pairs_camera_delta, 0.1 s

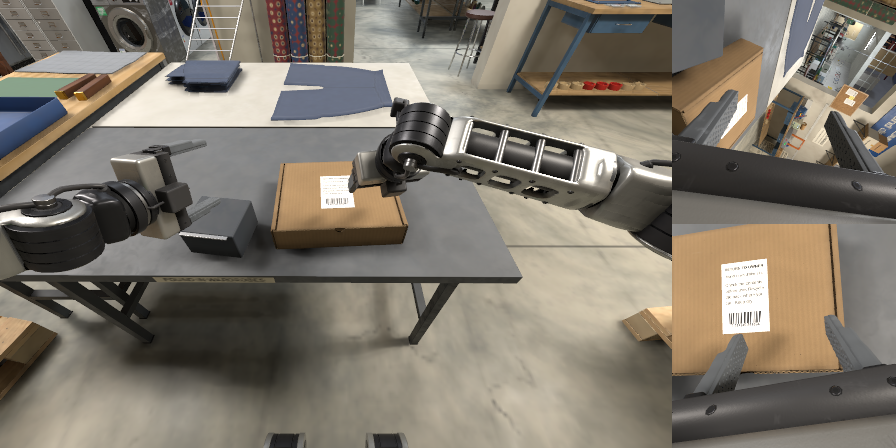R 76 -80 526, -12 12 98, 98 -14 14, 80. L -222 -83 447, 30 -45 84, -2 -88 -47, 90. Base. Head 0 48. Camera 484, 0 -67 -74

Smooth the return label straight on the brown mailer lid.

R: position x=+33 y=-3 z=-26 rotation rx=+1.0 ry=-2.7 rz=-3.0 grip=+10 | L: position x=+0 y=+0 z=+0 rotation rx=+0.0 ry=-0.1 rz=+0.0 grip=+6 | base forward=+0 left=+0 turn_left=+0.0
